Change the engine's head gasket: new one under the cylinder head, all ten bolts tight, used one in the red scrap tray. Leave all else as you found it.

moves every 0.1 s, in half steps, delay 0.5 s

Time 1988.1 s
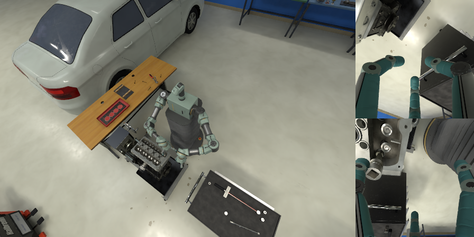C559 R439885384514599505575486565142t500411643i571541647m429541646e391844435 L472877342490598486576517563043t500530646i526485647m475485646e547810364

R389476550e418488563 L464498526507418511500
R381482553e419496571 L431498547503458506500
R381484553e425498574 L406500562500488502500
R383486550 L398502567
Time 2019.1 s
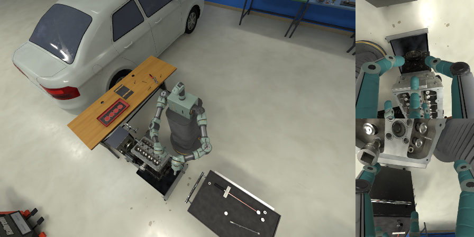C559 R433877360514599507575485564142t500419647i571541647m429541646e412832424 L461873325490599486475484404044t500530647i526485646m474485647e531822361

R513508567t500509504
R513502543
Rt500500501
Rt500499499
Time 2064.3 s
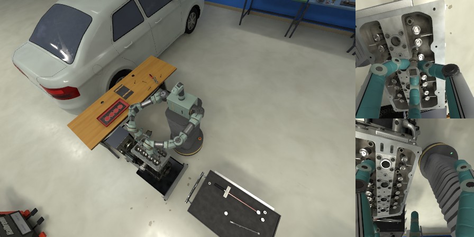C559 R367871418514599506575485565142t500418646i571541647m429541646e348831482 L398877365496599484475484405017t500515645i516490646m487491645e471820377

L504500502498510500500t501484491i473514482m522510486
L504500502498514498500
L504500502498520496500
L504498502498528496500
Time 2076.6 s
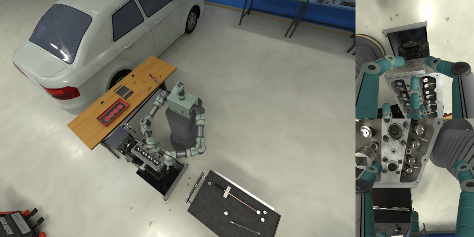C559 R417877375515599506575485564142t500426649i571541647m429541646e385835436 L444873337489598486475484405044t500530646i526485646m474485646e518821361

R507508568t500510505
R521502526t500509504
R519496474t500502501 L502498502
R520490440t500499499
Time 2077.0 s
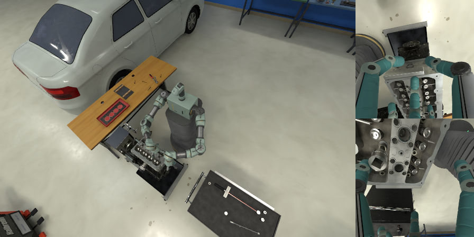C559 R413877375514599506575486565142t500414644i571541647m429541646e383834437 L443873336489598486475484405044t500530646i526485646m474485646e518821360

R521490433
R513490434t500492497
R495490436t500486495
R480496478t500486495
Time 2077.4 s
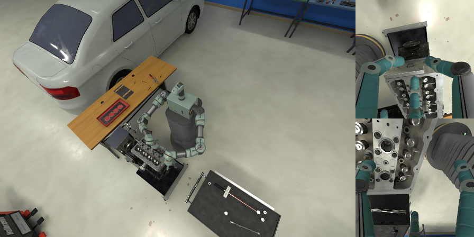C559 R412879385514599505575486565142t500419647i571541647m429541646e375836444 L443873337489598486475484405044t500530646i526485646m474485646e518821361

R479500530t500496499
R475504567t500501501e442526542
R476502575t500503502
R490504573t500506502
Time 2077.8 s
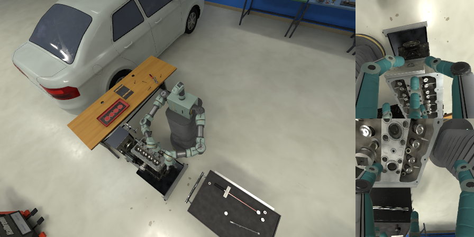C559 R417877375515599506575485564142t500427649i571541647m429541646e385834436 L444873337489598486475484405044t500530646i526485646m474485646e518821361

R509508567t500511505
R521502524t500509503
R517496472t500502501
R518490440t500499499
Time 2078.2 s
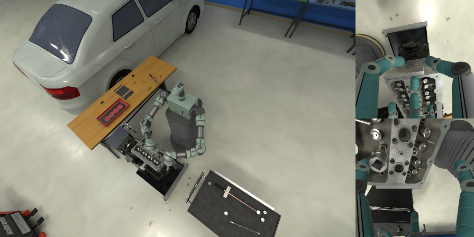C559 R413878375514599506575486565142t500412644i571541647m429541646e382834438 L443873336489598486475484405044t500530646i526485646m474485646e518821360

R521490435
R513488436t500494498
R497490436t500487496
R482496478t500488496
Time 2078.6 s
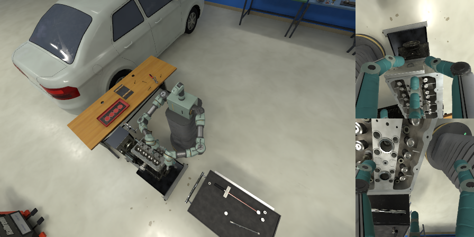C559 R413879385514599505575486565142t500420647i571541647m429541646e377837443 L443873337489598486475484405044t500530646i526485646m474485646e518821361

R481500530t500497499
R475502567t500501500
R475502573
R487506572t500505502e452520541
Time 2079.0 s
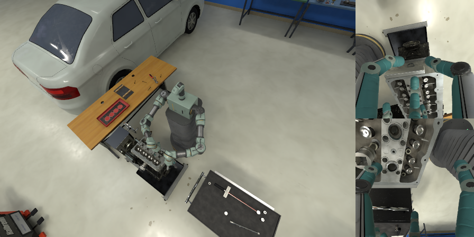C559 R416877375515599506575485564142t500426649i571541647m429541646e385834436 L444873337489598486475484405044t500530646i526485646m474485646e518821361

R507508572t500510505e464526536
R516506553t500509504e478516522
Rt500502501e493510509
hold
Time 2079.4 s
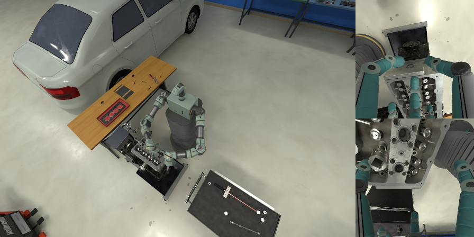C559 R413878375514599506575486565142t500413645i571541647m429541646e383834438 L443873336489598486475484405044t500530646i526485646m474485646e518821360

Rt500498499
hold
R500496500
R506492477
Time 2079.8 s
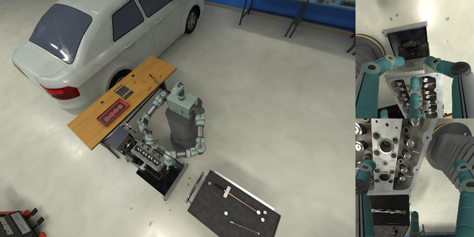C559 R412879386514599505575486565142t500419647i571541647m429541646e374838445 L443873337489598486475484405044t500530646i526485646m474485646e518821361

R511490451
R517488436
R519490436
R513488432t500493497
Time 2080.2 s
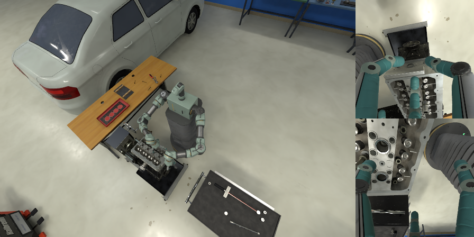C559 R413879387514599506575485565142t500419647i571541647m429541646e374838445 L443873336489598486475484405044t500530646i526485646m474485646e518821361

R497490434t500485495
R481496476t500485495
R479500530t500495498
R473502567t500501500
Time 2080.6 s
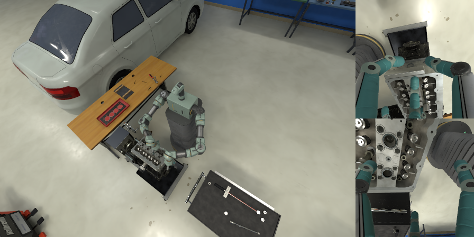C559 R414879381515599506576485564142t500425649i571541647m429541646e379836440 L443873337489598486475484405044t500530646i526485646m474485646e518821361

R474502575t500503501
R490506573t500505502
R509510567t500510505
R521504524t500508504
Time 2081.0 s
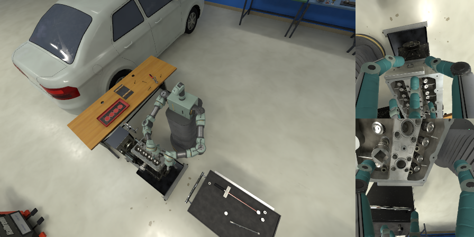C559 R415878370514599507575485564142t500415645i571541647m429541646e386834435 L444874335489598486475484404044t500530646i526485646m474485646e518821360

R517494472t500502501
R520490440t500499499e561494451
R521490435
R513488436
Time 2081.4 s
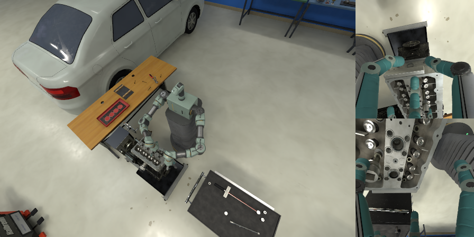C559 R411879382514599505575486565142t500415645i571541647m429541646e376837444 L443873337489598486475484405044t500530646i526485646m474485646e518821361

R496490438t500487496
R482496480t500488496
R481500530t500497499
R475502565t500501500
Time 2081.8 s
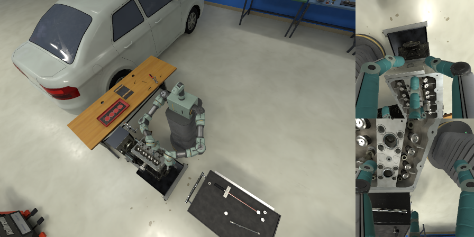C559 R414879380514599506575485564142t500424649i571541647m429541646e379836440 L443873336489598486475484405044t500530646i526485646m474485646e518821361

R475502573t500503501
R488506574
R507508570t500510504
R521502524t500509504
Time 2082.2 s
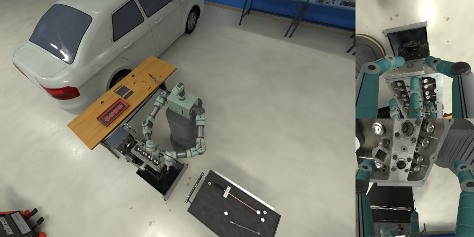C559 R415878370514599507575485564142t500416646i571541647m429541646e389834434 L444873336489598486475484404044t500530646i526485646m474485646e518821361

R519494472t500502501
R520492440t500499500
R521492435
R513490434t500492497e571492450
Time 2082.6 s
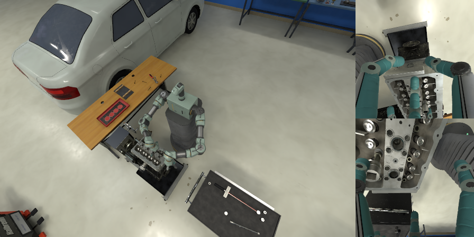C559 R411878381514599505575486565142t500413644i571541647m429541646e378836442 L443873336489598486475484405044t500530646i526485646m474485646e518821361

R495490436t500486495
R482496478t500486494
R479500530t500496498
R475502567t500501500
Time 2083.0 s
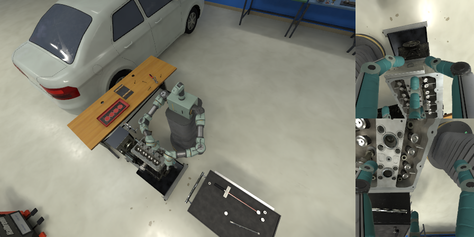C559 R415879380515599506576485564141t500428650i571541647m429541646e382836439 L443873337489598486475484405044t500530646i526485646m474485646e518821361

R473502573t500503502
R490504573t500506503
R509508567t500511505
R521502524t500509503
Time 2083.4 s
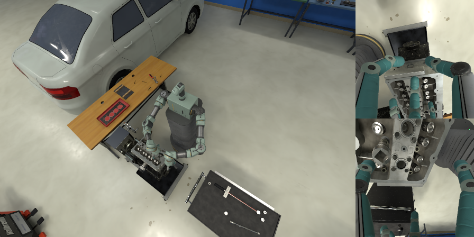C559 R415878370514599507575485564142t500415645i571541647m429541646e387835435 L443873336489598486475484404044t500530646i526485646m474485646e518821361

R519496472t500501500
R520490440
R521490435
R511488434t500494498
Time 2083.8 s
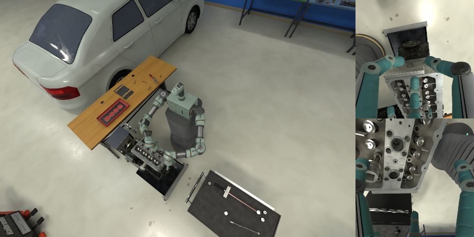C559 R410879381514599505575486565142t500413644i571541647m429541646e378837442 L443873336489598486475484405044t500530646i526485646m474485646e518821361

R495490436t500488496
R482496480t500488496
R481500530t500497499
R475502567t500501500e442524542
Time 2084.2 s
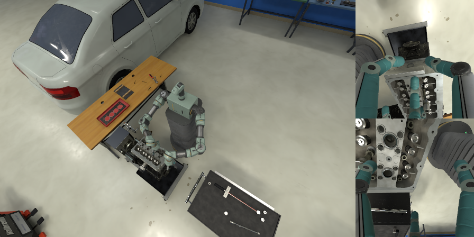C559 R415879379515599506576485564142t500427649i571541647m429541646e382836439 L443873337489598486475484405044t500530646i526485646m474485646e518821361

R475502573t500503501e444524544
R488506574e452524541
R507508568t500510505
R519502524t500509504
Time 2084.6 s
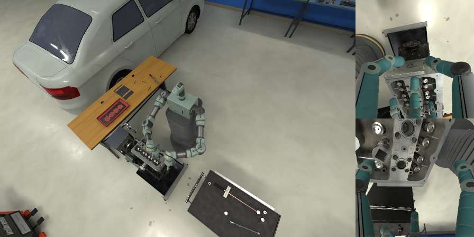C559 R415878370514599507575485564142t500416646i571541647m429541646e386835435 L443873336489598486475484404044t500530646i526485646m474485646e518821361

R519494474t500502501
R520490440t500499499
R521492435t500498499
R513490434t500492497
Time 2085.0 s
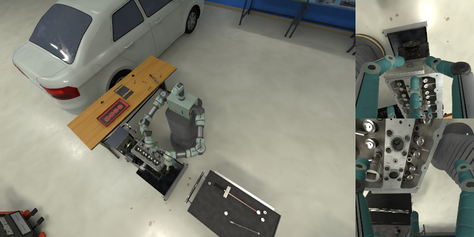C559 R411879381514599505575486565142t500412644i571541647m429541646e378837442 L443873336489598486475484405044t500530646i526485646m474485646e518821360

R495490436t500486495
R482494478t500486495
R479500530t500496498
R473502565t500501501
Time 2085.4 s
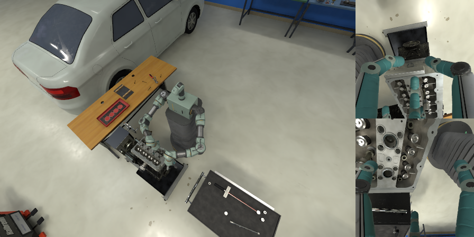C559 R415879380515599506576485564141t500428650i571541647m429541646e382837438 L443873337489598486475484405044t500530646i526485646m474485646e518821361

R476504575t500503501
R490506573t500506502
R507508572t500510504
R513506551t500509504e478516522
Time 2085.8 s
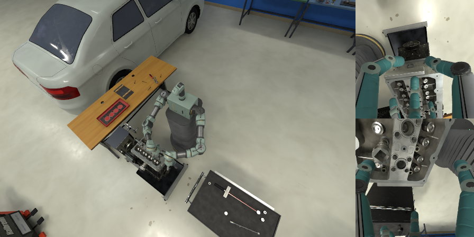C559 R415878370515599507575485564142t500416646i571541647m429541646e389834433 L444873336489598486475484404044t500530646i526485646m474485646e518821361

R509502525t500502501e495512509
R503500508t500499500e506510497
hold
hold
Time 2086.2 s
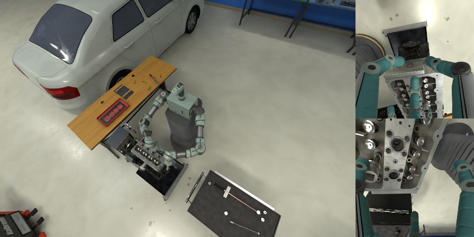C559 R411879382514599505575486565142t500416645i571541647m429541646e376838444 L443873336489598486475484405044t500530646i526485646m474485646e518821361

R503492476
R511488449
R519488434
R524490437
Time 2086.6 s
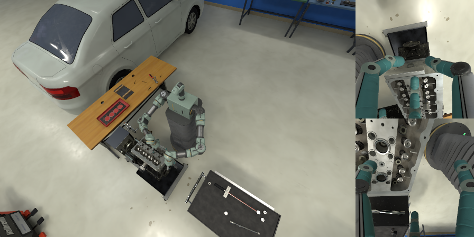C559 R413880387514599506575486565142t500420647i571541647m429541646e375839445 L443873336489598486475484405044t500530646i526485646m474485646e518821361

R513488434t500494498
R497488436t500488495
R482496478t500488495
R481500530t500496498
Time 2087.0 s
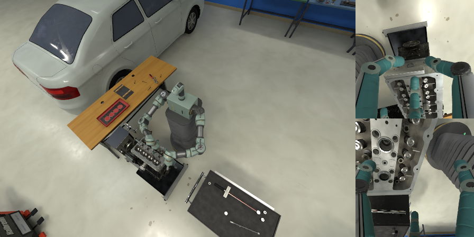C559 R413880383514599506575485565142t500419647i571541647m429541646e378839442 L443873336489598486475484405044t500530646i526485646m474485646e518821361

R473502565t500501501
R476502575
R488506574t500505502
R507508568t500510504
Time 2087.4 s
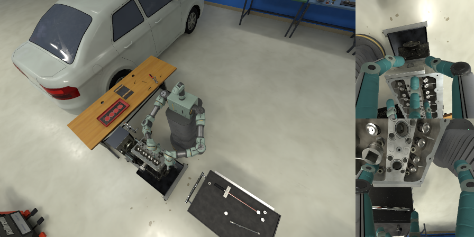C559 R416878370514599507575485564142t500418646i571541647m429541646e389835433 L444873336489598486475484404044t500530646i526485646m474485646e518821361

R519502524t500508503
R519496474t500502501
R522492441t500499500e563494449
R521490433e571490446
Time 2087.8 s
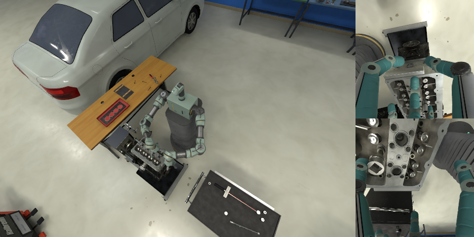C559 R411879377514599505575486565142t500410643i571541647m429541646e381837439 L443873336489598486475484405044t500530646i526485646m474485646e518821360

R513488432t500492497e571486450
R493490436t500486495e564484457
R482496480t500486495
R479500530t500496498
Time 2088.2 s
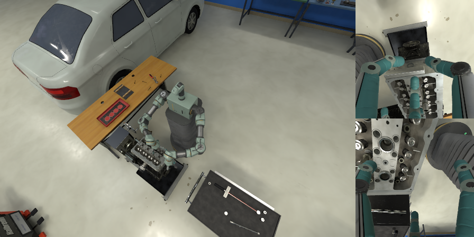C559 R413879382514599506575485564142t500421648i571541647m429541646e380838441 L443873337489598486475484405044t500530646i526485646m474485646e518821361

R475502565t500501500
R475502573t500503501
R490504573t500506502
R509508567t500510505
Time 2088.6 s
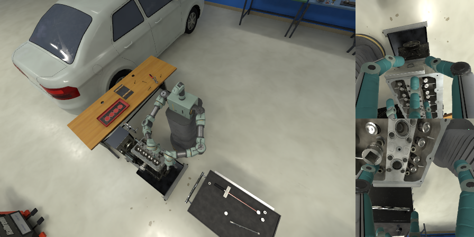C559 R416878370515599507575485564142t500418647i571541647m429541646e390835433 L444873336489598486475484404044t500530646i526485646m474485646e518821361

R519502524t500509504
R517494474t500502501
R520490440t500499499
R521490435t500498499
